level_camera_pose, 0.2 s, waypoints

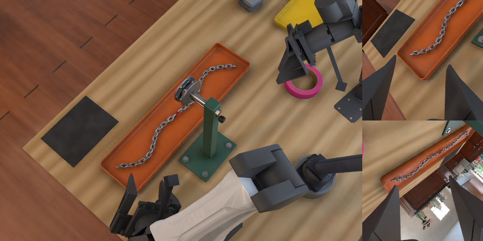R 223 838 522, -82 55 -13, -25 -55 -80, 75. L -109 830 243, -33 53 78, 82 57 -4, 75. Camera 940, -4 90 43, 100 4 0
R556709381418555487475445420075 L473708311467553578582557496075

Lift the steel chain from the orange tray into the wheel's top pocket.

R549709381421558482483451415067 L473708315473557578583555488067
